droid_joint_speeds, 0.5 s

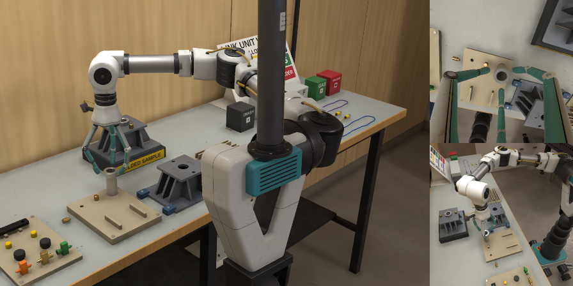R joints 103 16 -96 73 -81 90 -24, 589 37 103, 0 0 -100, -17 -99 0, 62, tips 0 -37 200, 32 19 199, -32 18 199. Torso joints 303. Base. Camera -668 705 868, 69 -58 -44, -64 -77 2

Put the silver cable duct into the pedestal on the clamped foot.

[-0.02, 0.00, -0.01, 0.01, -0.01, -0.02, 0.01, 0.80, 0.000, 0.025, -0.002, -0.021, -0.012, -0.002, 0.022, -0.012, -0.002, 0.000, 0.000, 0.000, 0.000]
